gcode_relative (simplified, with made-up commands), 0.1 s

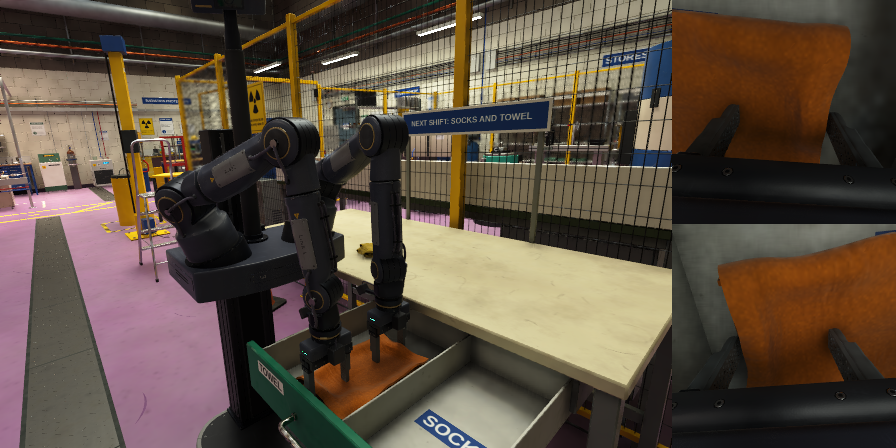R 398 -49 710, 0 0 -100, -1 100 0, 85. L 393 150 709, 0 0 -100, -2 100 0, 85. Base. Camera 964 -446 1249, -77 59 -24, 62 78 -5

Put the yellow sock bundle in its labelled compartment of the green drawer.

T1 G91 G1 X0.2 Y0.0 Z20.9
T2 G91 G1 X0.3 Y0.0 Z21.9
